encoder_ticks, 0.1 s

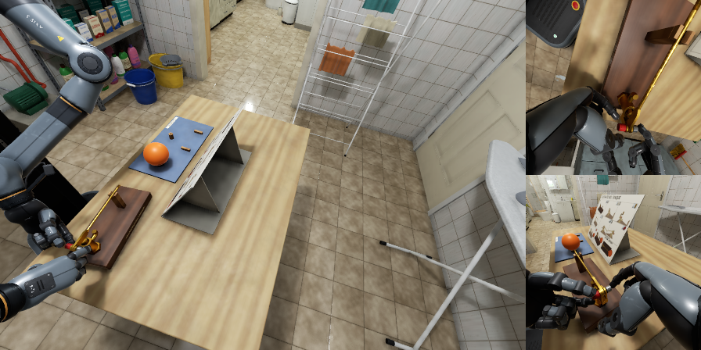R joints 45 18 -39 52 89 -74 -35, 550 -30 890, -54 20 -82, 43 90 -6, 40, tips 17 7 124, 27 85 125, 6 44 75, -13 40 67. L joints 44 29 -97 97 -4 -65 -73, 501 -18 890, 97 -14 -20, 20 3 98, 14, tips 16 -25 123, 25 -68 124, 6 -44 75, -13 -40 66. Torso joints 803. Base. Camera 978 66 1510, -27 56 -78, 81 57 13
2556,2258,1600,2639,3066,1210,1652,40,17,7,124,27,85,125,6,44,75,-13,40,67,2550,2382,939,3156,2000,1305,1216,14,16,-25,123,25,-68,124,6,-44,75,-13,-40,66,803,0,0,2048

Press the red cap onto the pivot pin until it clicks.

2555,2259,1600,2641,3066,1210,1654,40,17,7,124,27,85,125,6,44,75,-13,40,67,2542,2396,927,3194,1983,1278,1226,18,16,-21,123,25,-72,124,6,-44,75,-13,-41,65,803,0,0,2048
